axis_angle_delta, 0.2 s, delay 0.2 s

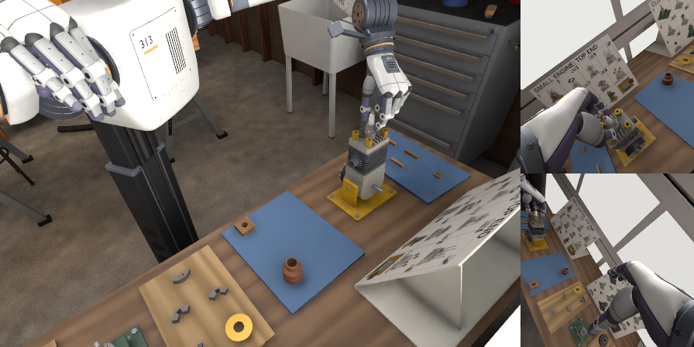R 292 -345 494, 0 0 -100, 100 0 0, 96, tips 15 -12 123, 21 106 124, 4 106 125, -13 107 122, -28 104 102. L 588 74 238, -14 -14 -98, -73 69 1, 14, tips 16 -26 124, 15 -67 125, 7 -43 70, -10 -40 62, -21 -39 56. Base. Camera 659 -577 668, -37 65 -67, 91 41 -10

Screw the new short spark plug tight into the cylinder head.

right position: 0.0 0.0 0.0; rotation: -1.00 -0.04 -0.05 0.1
left position: 0.0 0.0 0.1; rotation: -0.01 0.00 1.00 34.7; gripper: 1.4; thumb: 0.0 0.0 0.0; index: 0.0 0.1 0.0; middle: -0.1 0.0 0.3; ring: 0.0 0.0 0.3; little: 0.0 -0.1 0.2
base: 0.0 0.0 0.0
